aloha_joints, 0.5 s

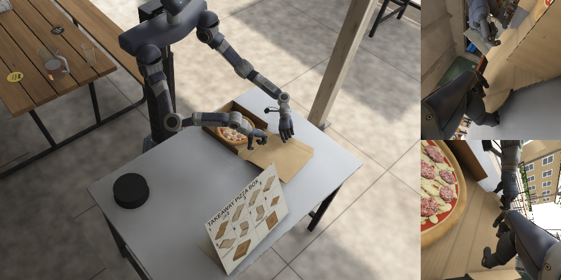R joints 14 60 -59 60 54 -53 -48, 676 -30 901, 44 -15 -89, 31 95 0, 34, tips 15 13 109, 15 81 111, 6 44 74, -10 41 66, -22 39 60. L joints 18 55 -37 32 101 -44 -110, 750 133 867, 60 -21 -77, -30 84 -46, 28, tips 16 -17 107, 16 -77 108, 6 -44 74, -10 -40 66, -22 -39 59. Torso joints 575. Base. Camera 1209 -1069 2389, -39 48 -79, 74 67 4
[0.312, 0.954, -0.649, 0.557, 1.755, -0.775, -1.923, 0.30, 0.016, -0.017, 0.107, 0.016, -0.077, 0.108, 0.006, -0.044, 0.074, -0.010, -0.040, 0.066, -0.022, -0.039, 0.059, 0.251, 1.051, -1.030, 1.051, 0.936, -0.932, -0.841, 0.35, 0.015, 0.013, 0.109, 0.015, 0.081, 0.111, 0.006, 0.044, 0.074, -0.010, 0.041, 0.066, -0.022, 0.039, 0.060, 0.575, 0.000, 0.000, 0.000]

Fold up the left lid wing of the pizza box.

[0.302, 1.040, -0.877, 0.587, 1.564, -0.712, -1.645, 0.28, 0.018, -0.017, 0.106, 0.016, -0.077, 0.108, 0.006, -0.044, 0.074, -0.010, -0.041, 0.065, -0.021, -0.039, 0.059, 0.189, 1.019, -1.015, 0.860, 0.929, -0.769, -0.938, 0.38, 0.015, 0.011, 0.112, 0.015, 0.083, 0.114, 0.006, 0.044, 0.074, -0.010, 0.041, 0.065, -0.021, 0.039, 0.060, 0.575, 0.000, 0.000, 0.000]
